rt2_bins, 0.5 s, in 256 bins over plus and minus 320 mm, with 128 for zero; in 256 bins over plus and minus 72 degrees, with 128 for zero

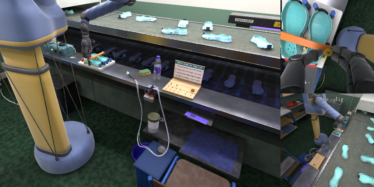R 467 -108 867, 0 1 -100, -100 0 0, 27, tips 0 -25 176, 15 24 178, -15 24 177. Base. Camera -1010 -1080 1562, 80 24 -55, 30 -95 1

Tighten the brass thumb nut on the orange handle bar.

0 128 128 128 127 127 219 211 128 128 128 128 128 128 128 128 128 128 128 128
